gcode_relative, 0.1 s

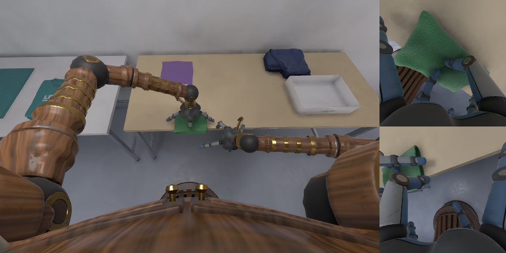R 478 -209 856, 51 20 -84, -75 -36 -55, 91, tips 0 -55 179, 146 0 157, 0 55 179, -146 0 157. L 597 -23 830, 0 0 -100, 100 -4 0, 24, tips 0 22 179, 146 0 158, 0 -22 179, -145 0 158. Base. Camera 101 -5 1703, 47 -1 -88, -3 -100 0

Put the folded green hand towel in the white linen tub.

T1 G91 G1 X0.0 Y0.0 Z0.0 A0.0 B0.0 C0.0 S90.8
T2 G91 G1 X-0.4 Y0.7 Z5.5 A-0.5 B-0.5 C0.0 S28.6
T2 M100 (middle) -0.4 -1.1 0.8
